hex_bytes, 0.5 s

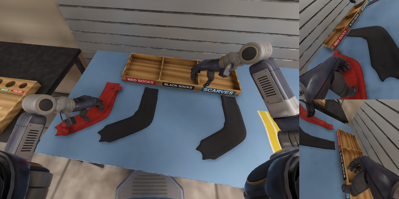R 238 449 419, -1 100 0, -69 0 73, 48, tips 15 15 124, 21 79 125, 4 78 125, -12 79 121, -28 81 109. L -269 552 299, 0 100 0, -64 0 -77, 57, tips 15 -10 124, 21 -83 125, 4 -83 125, -12 -84 122, -27 -86 109. Base. Head 0 55. Camera 1377, 0 82 57, 100 0 0

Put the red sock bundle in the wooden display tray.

8008008008008008007F48008008008008008008008008008008008008008008007F57FC87080080080068B8007DA80080082580080181380A800822801800819800800800800800800
